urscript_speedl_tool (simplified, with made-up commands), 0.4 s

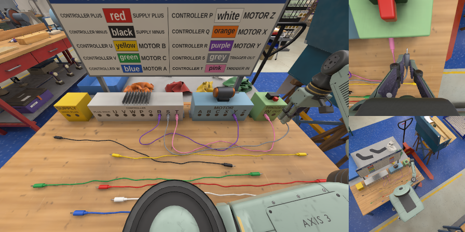R 506 388 358, -1 100 3, 100 1 -4, 12. Base. Head 0 46. Camera 478, 0 72 69, 100 0 0

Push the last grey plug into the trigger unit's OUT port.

speedl(in_tool([0.022, 0.010, 0.056, -0.01, 0.00, -0.09]), a=5)
rq_move(255)
set_base([0.000, 0.000, 0.000])
set_head([0.00, 0.00])
